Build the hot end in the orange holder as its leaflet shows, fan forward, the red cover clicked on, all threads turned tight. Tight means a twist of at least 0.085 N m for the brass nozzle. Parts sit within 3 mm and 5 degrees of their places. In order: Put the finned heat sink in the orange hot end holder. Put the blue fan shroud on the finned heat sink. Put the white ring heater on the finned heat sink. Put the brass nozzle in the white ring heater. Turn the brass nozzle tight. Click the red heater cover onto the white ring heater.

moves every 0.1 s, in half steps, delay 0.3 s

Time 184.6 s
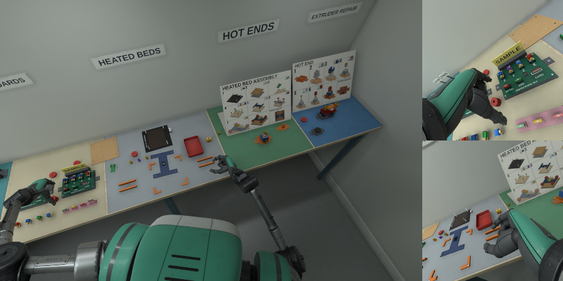C556 R497734370417553517520500598025t515519624i515574625m506544575r490540567l479539560e570741268 L300744341500600500547500411067t515511623i515401626m507457574r490460566l479461559e360662261

L495500498
hold
hold
hold
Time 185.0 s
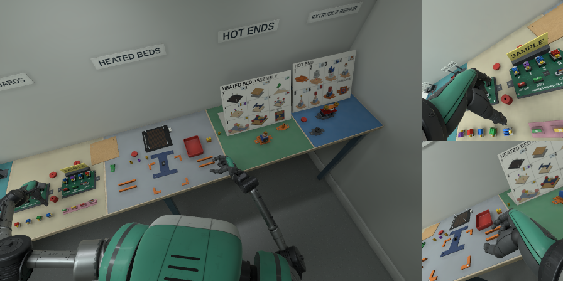C556 R497734370417553517520500598025t515519624i515574625m506544575r490540567l479539560e570741268 L293745340501600500554500416067t515511623i515401626m507457574r490460566l479461559e359663264

Li501495499m499500504
Lt500501500i504494499m499495523
Li507495499m498473544
Lt500501500i507497500m499448545
Lt500501500m499450528
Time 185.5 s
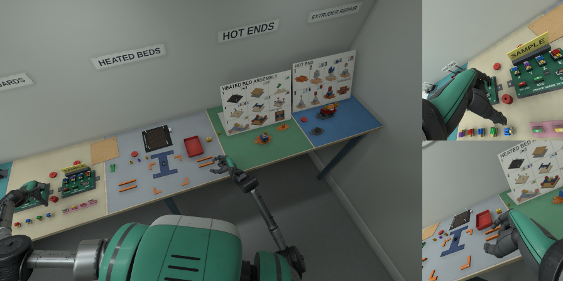C556 R497734370417553517520500598025t515519624i515574625m506544575r490540567l479539560e570741268 L293745340500600500554500416069t515511623i516397625m506457581r490460566l479461559e359663264

Lm503461508
Lm502481500
hold
hold
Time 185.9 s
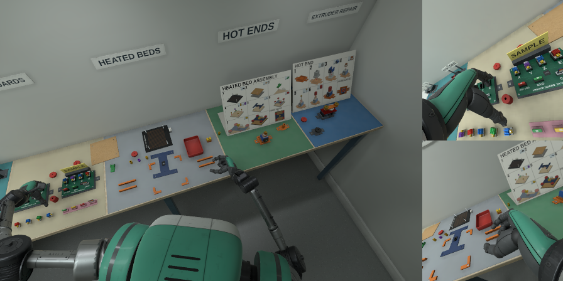C556 R497734370417553517520500598025t515519624i515574625m506544575r490540567l479539560e570741268 L293745340500600500554500416096t515512623i523396625m505403626r490460566l479461559e359663264

hold
L500500500t500497501i500502501m500502500
L500502500t500490503i500503501r500500499
L503506501t500477504i500509502m500509501r500500498l500500498
L503508501t500494501i500504500m500504500r499500500l500500501
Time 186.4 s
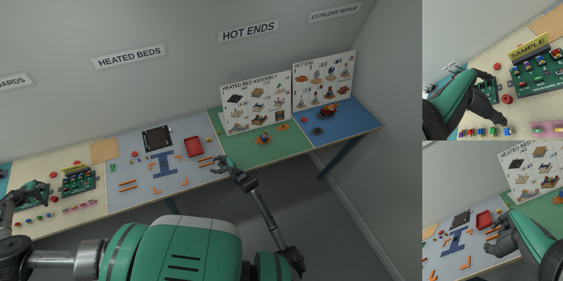C556 R497734370417553517520500598025t515519624i515574625m506544575r490540567l479539560e570741268 L293745340500600500554500416096t515512623i523396625m506394626r490460566l479461559e359663264

L503510501t500501499m500504500r500500501l500500501
L502510499t500506498i501501499m500503499r500500501l500500501
L502510499t500501499i501503500
L504510500500498500500t500498500i500504500m500506500
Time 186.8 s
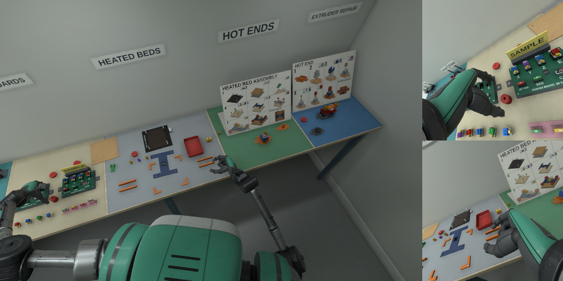C556 R497734370417553517520500598025t515519624i515574625m506544575r490540567l479539560e570741268 L294746340500600500554500416084t515500626i523402626m506400626r490460566l479461560e359663264

L504510500t500497500i500504500m500505500
L504510498t500494500i500506500m500507500
L502510499t500491500i500504500
L503510501t500491500i500506500m500507500
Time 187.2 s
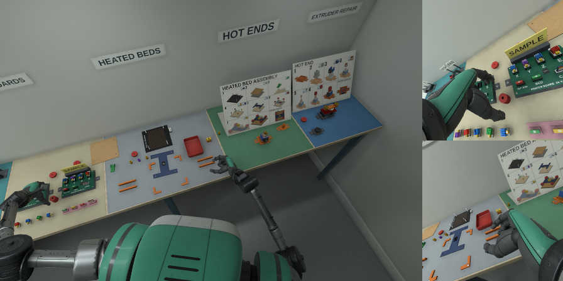C556 R497734370417553517520500598025t515519624i515574625m506544575r490540567l479539560e570741268 L294748340500600500555500416079t515500625i524407626m506406625r490460566l479461560e359663264

L503510501t500497500
L504510500t500497500i500506500m500507500
L503510501t500492500i500510500m500510500
L502512499t500491500i500511500m500512500
